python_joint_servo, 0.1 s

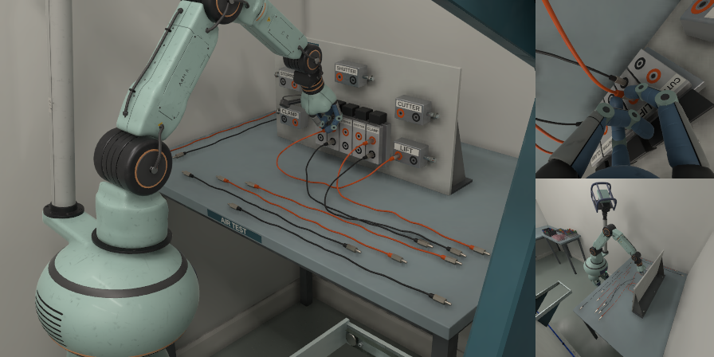R joints -5 26 95 2 24 -6, 610 66 113, 44 7 -89, 88 15 45, 20, tips 0 28 102, 13 0 143, -5 -10 137. Torso joints 249. Base. Camera -644 -1115 778, 59 68 -43, 74 -67 -4
arm.servo_j([-0.095, 0.448, 1.661, 0.040, 0.411, -0.108])
arm.gripper.move(0.020)
arm.move_thumb(0.000, 0.028, 0.102)
arm.move_index(0.013, 0.000, 0.143)
arm.move_middle(-0.005, -0.010, 0.137)
torso.move(0.249)
base.move(0.000, 0.000, 0.000)

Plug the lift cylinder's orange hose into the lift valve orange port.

arm.servo_j([-0.095, 0.459, 1.643, 0.037, 0.409, -0.104])
arm.gripper.move(0.004)
arm.move_index(0.004, 0.003, 0.140)
arm.move_middle(0.001, 0.002, 0.138)
